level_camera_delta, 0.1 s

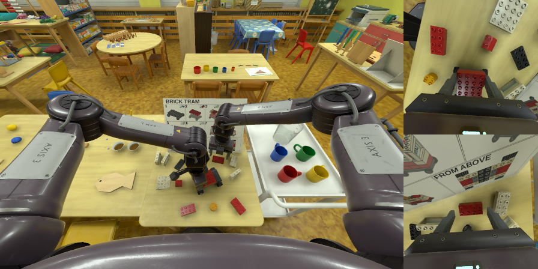R 91 617 370, -1 100 0, 97 0 -24, 75. L -22 609 231, 0 100 0, -37 0 93, 62. Base. Head -1 50. Camera 668, 0 77 64, 100 0 0

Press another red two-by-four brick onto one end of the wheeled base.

R500500500 L502501501500500500491
